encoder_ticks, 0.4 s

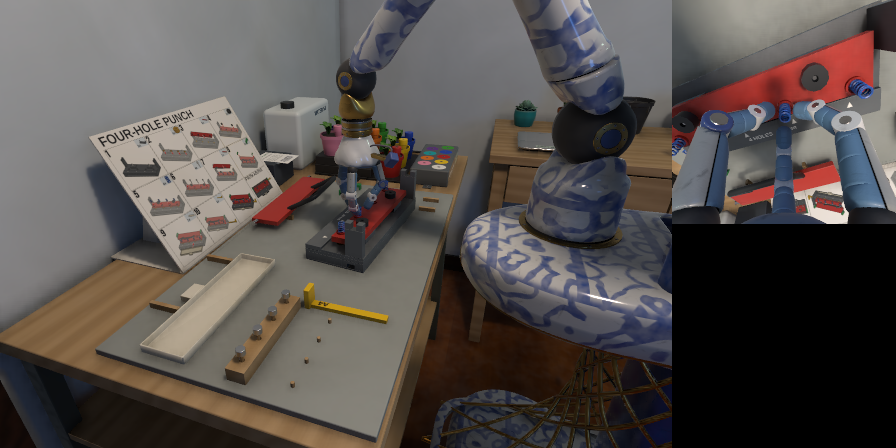R joints -18 25 -25 119 16 40 -50, 450 -21 94, -1 0 -100, 84 54 -1, 23, tips 0 -19 147, 17 10 147, -17 10 147. Torso joints 521. Base. Camera 209 743 453, 32 -83 -45, -94 -34 -3
1843,2329,1764,3400,2228,2506,1482,23,0,-19,147,17,10,147,-17,10,147,521,0,0,2048

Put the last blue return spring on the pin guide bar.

1867,2305,1669,3344,2236,2601,1574,23,0,-20,147,17,9,147,-17,10,147,521,0,0,2048
